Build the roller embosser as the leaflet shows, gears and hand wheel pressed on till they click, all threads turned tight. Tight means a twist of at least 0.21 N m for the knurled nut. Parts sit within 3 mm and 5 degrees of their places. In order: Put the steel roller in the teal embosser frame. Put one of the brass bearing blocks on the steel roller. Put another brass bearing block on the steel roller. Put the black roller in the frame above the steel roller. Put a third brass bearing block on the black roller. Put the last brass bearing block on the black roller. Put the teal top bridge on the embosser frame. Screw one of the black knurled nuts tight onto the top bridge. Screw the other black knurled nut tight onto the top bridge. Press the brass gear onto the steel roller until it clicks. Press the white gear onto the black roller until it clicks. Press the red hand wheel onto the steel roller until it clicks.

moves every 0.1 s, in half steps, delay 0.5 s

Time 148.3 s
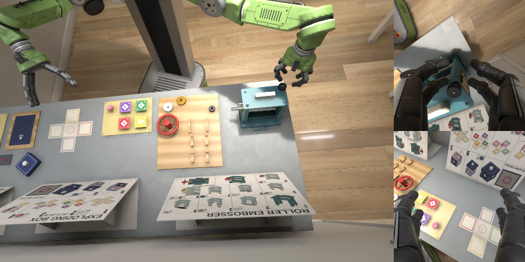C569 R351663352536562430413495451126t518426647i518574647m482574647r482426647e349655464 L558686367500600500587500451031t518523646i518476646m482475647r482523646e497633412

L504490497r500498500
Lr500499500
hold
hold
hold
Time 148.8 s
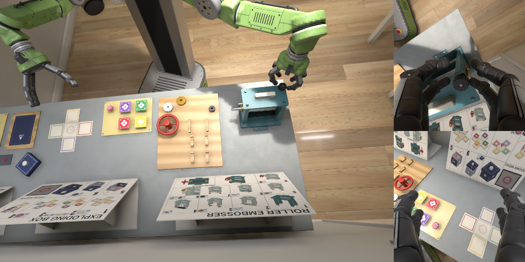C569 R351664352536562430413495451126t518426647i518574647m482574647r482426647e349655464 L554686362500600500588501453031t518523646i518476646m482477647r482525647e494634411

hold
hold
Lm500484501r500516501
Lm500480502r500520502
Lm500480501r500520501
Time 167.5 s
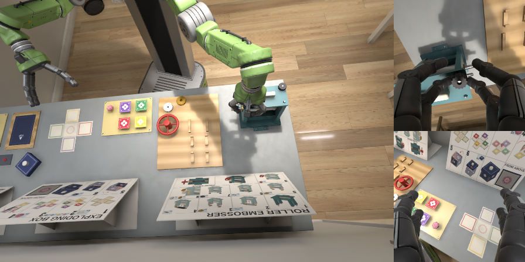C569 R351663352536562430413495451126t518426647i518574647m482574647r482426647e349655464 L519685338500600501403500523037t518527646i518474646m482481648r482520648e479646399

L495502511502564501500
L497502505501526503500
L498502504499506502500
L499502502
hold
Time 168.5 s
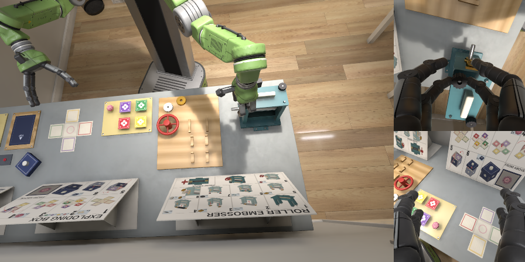C569 R351663352536562430413495451126t518426647i518574647m482574647r482426647e349655464 L515685341501600500480500598037t518527646i518474646m482482648r482520649e475645404

L523504480499500502500t500496500i500504500
L543502490500498500500r500492499
L531500528498496499500i500501500r500487498
L500500563498496499500m500501500r500486497
L473498549498496499500r500495499
L456496512500496500500
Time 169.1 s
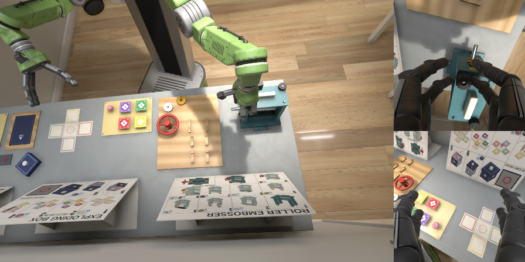C569 R351663352536562430413495451126t518426647i518574647m482574647r482426647e349655464 L516685339500600501480499598034t518525646i518475646m482481648r482529650e476644402

L442498496502496501500i500501500r500502501
L431500490501496503500r500502501
L457502465501496503500m500515497r500502500
L498498441500496500500m500516496
L528496460500496500500m500506498r500502499
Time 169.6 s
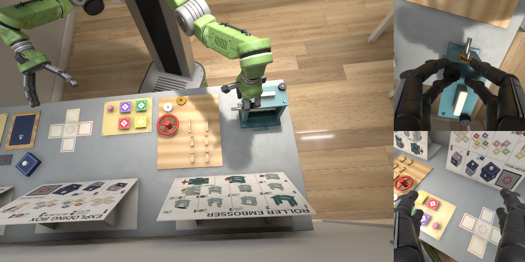C569 R351664352535562430413495451126t518426647i518574647m482574647r482426647e349655464 L519686345500600500477500597031t518523646i518476646m482481648r482517648e476646406

L545498500499494502500m500495499r500506499
L557500515497494501500m500492500r500505499
L569498518499496497500m500493500r500503499
L541498540499498497500m500496500r500492498
L499500562498496499500r500491498
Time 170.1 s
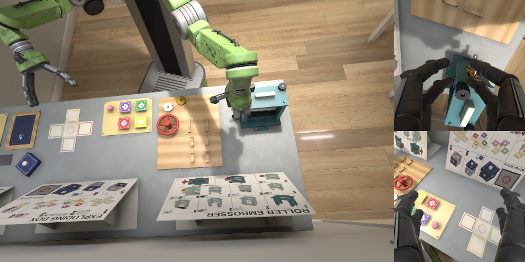C569 R350664352536562430413495452126t518426647i518574647m482574647r482426647e349655464 L511686336501600501473499596030t518523646i518477646m482484647r482520648e474646402

L468500542
L453496506500496500500i500499500r500498500
L441496489503496499500i500502500
L437500487502496501500m500503499
L469500464502496501500m500510498
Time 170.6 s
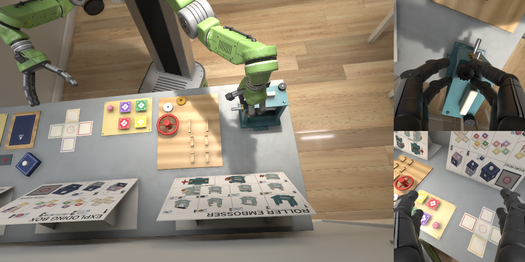C569 R351663352536562430413495451126t518426647i518574647m482574647r482426647e349655464 L521686340499600500468499595029t519523646i518477646m482476647r482528647e480644401

L510498443500494500500m500509498
L536496462m500503500
L544500502499496502500m500500501
L553498519497494501500
L562496524m500499500r500494499
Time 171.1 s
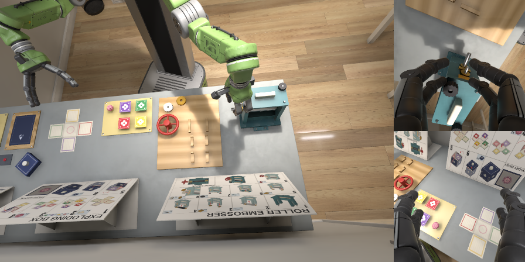C569 R351664352536562430413495451126t518426647i518574647m482574647r482426647e349655464 L509687343500600501464500593031t518523646i518476647m482473647r482524647e473648406

L530500544498498499500r500488498
L490500560500496500500r500488497
L464500540501496498500r500497500
L455496500501496498500
L445498484500496500500i500502499r500502501
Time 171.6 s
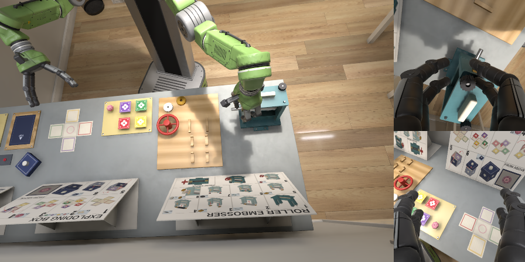C569 R350664352536562430413495452126t518426647i518574647m482574647r482426647e349655464 L517686337499600501460499592030t518523646i518476647m482477647r482534648e478645399

L441500480499496502500m500504499
L470500461501496503500m500510498
L512498444502494501500m500510498
L538496468500494500500m500502500
L544500506
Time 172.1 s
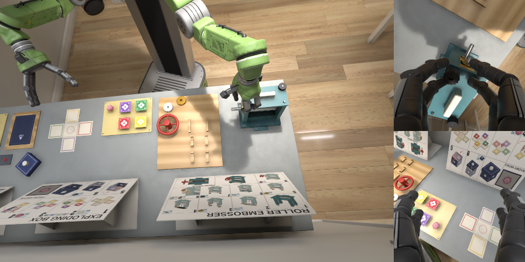C569 R351663352536562430413495451126t518426647i518574647m482574647r482426647e349655464 L517686345501600500457500590031t518523646i518476647m482473647r482522647e476648405

L550498525497496501500
L559498529499496497500m500499500
L529500545498496499500r500488498
L486500560498496499500r500488497
L462500537501496498500t500501500r500496499
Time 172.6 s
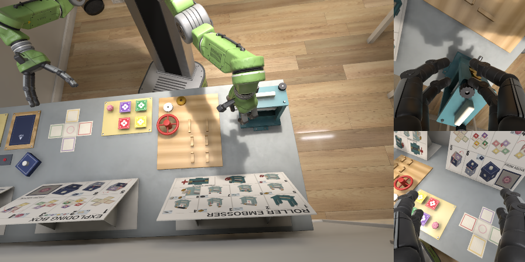C569 R351664352536562430413495451126t518426647i518574647m482574647r482426647e349655464 L513686335500600501453499588030t518523646i518477646m482478646r482523647e477646398

L455496496501496498500r500501500
L446496478502496501500
L441500475501496503500
L476500459499496502500m500510498
L520498445500496500500m500509498
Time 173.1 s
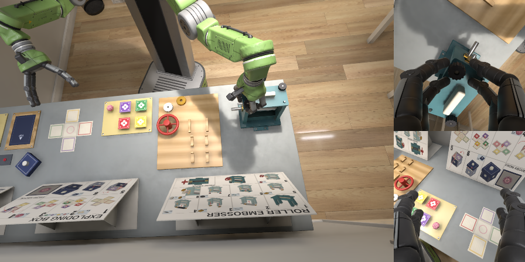C569 R352663352535562430413495451126t518426647i518574647m482574647r482426647e349655464 L520687344500600500449500586030t518523646i518477646m482477647r482523646e478648404

L544496470500494500500m500502499
L544498511
L549498531497496501500m500499500
L557496535499496497500m500499501r500496500
L524498550499496497500r500488499
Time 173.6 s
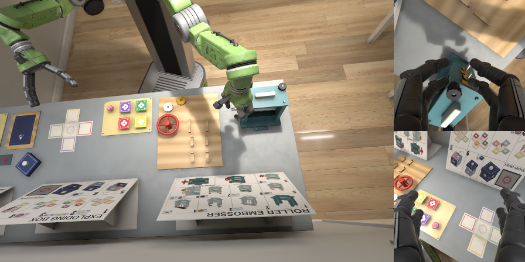C569 R351664352536562430413495451126t518426647i518574647m482574647r482426647e349655464 L510687339500600501446500584031t518524646i518476646m482475647r482523646e474649402

L478500558498496499500r500488498
L457502532500496500500r500496499
L455498491500496500500r500501500
L451498473502496501500
L446500469501496503500m500504499
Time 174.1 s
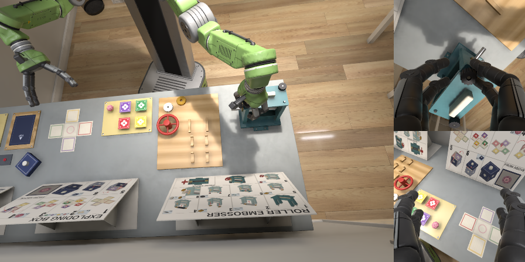C569 R351663352536562430413495451126t518426647i518574647m482574647r482426647e349655464 L522686339500600501442499581031t518524646i518477646m482476646r482528647e480647399

L479500456502496501500m500510498
L526498448500496500500m500510498
L544496475497494501500m500503499
L541498516497494501500m500499500
L545498536498496499500
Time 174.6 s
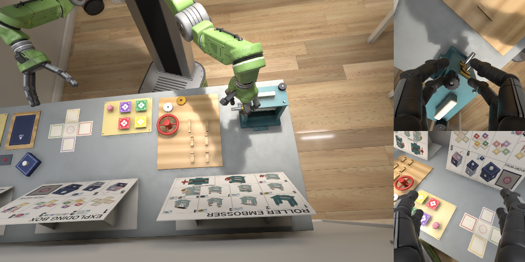C569 R351663352536562430413495451126t518426647i518574647m482574647r482426647e349655464 L513686341500600500438500579031t519524646i518476646m482468648r482523646e475650404

L556496541499496497500
L526496555r500489498
L491498564500498496500r500479496
L474500534502500496500r500474495
L473500491501500498500r500478495
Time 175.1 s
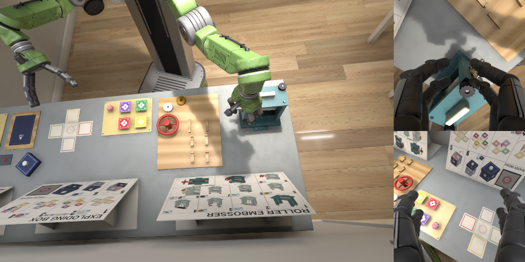C569 R351664352535562430413495452126t518426647i518574647m482574647r482426647e349655464 L517687335498600500435499576031t519524646i518477646m482477646r482529648e478648397

L461500470503500499500m500504499r500481495
L450500462502498501500m500506499r500496499
L479500452500496500500m500509499r500506502
L524500447500496500500m500511499r500509503
L546494480m500503500
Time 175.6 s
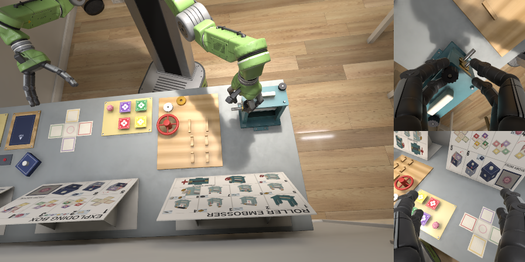C569 R351663352536562430413495451126t518426647i518574647m482574647r482426647e349655464 L517686345499600499431500572031t519524646i518477646m482473647r482530648e477651405

L536496522498496499500m500499500
L514498540
L499498538
L496498522r500495499
Lr500495499
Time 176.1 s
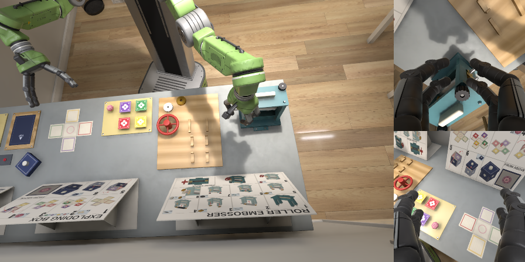C569 R350664352536562430413495452126t518426647i518574647m482574647r482426647e349655464 L513687334500600501429499570031t519524646i518477646m482478646r482520646e477649397

L499498502r500495499
hold
Lr500494499
hold
Re498512495 L501496503
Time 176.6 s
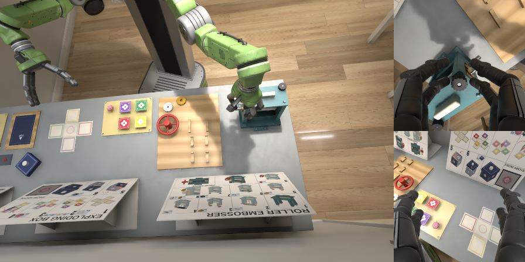C569 R351663352536562430413495451126t518426647i518574647m482574647r482426647e349655464 L517687339500600500428500569031t519524646i518477646m482476647r482526647e478651400

L507494495r500493498
L517494488500500500500
L536494500
L547496523498498499500r500488497
L520498550499498497500r500483496
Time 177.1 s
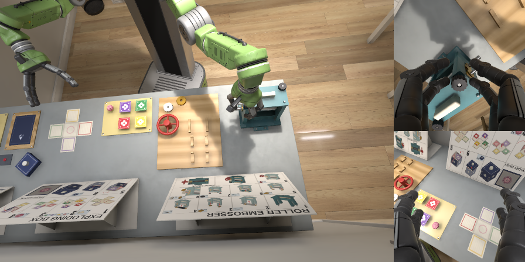C569 R351663352536562430413495451126t518426647i518574647m482574647r482426647e349655464 L517687339500600500428500569031t519524646i518477646m482476647r482525647e478651400

L483498561500500496500r500475495
L471498532501502498500r500472494
L473496491501500498500r500478494
L460498463r500497499
L451500455500498500500r500508503
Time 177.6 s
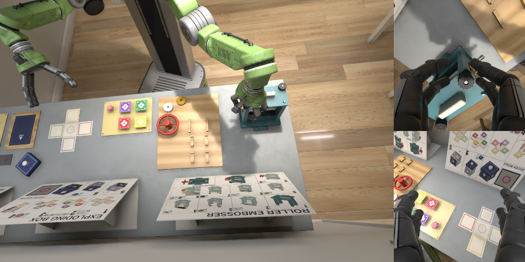C569 R350664351536562430413496452126t518426647i518574647m482574647r482426647e348657464 L520686339498600500426499567031t519524646i518477646m482476647r482540649e481649399

L481500448m500508499r500511503
L528498452500498500500m500510498r500508502
L546494485m500504499
L540496527497496501500m500501500
L542498545498496499500m500499500
